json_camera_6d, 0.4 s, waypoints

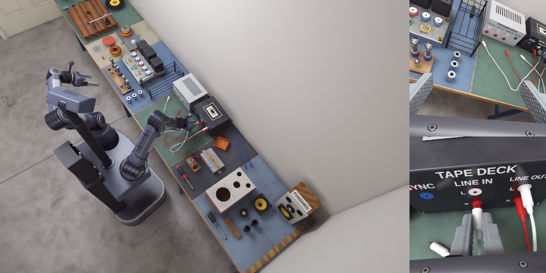R -65 -95 1942, 59 -4 81, 54 76 -36, 11. L -685 -344 1695, 69 -3 72, 63 52 -58, 110. Base. Camera 1779, 4 -45 -89
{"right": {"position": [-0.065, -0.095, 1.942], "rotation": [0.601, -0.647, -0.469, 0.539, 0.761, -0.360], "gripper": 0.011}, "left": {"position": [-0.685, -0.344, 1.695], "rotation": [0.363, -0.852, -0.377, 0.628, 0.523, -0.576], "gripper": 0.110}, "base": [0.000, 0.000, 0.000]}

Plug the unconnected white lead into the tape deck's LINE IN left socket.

{"right": {"position": [-0.067, -0.095, 1.943], "rotation": [0.601, -0.648, -0.469, 0.540, 0.761, -0.360], "gripper": 0.000}, "left": {"position": [-0.685, -0.344, 1.695], "rotation": [0.363, -0.852, -0.378, 0.628, 0.523, -0.576], "gripper": 0.110}, "base": [0.000, 0.000, 0.000]}
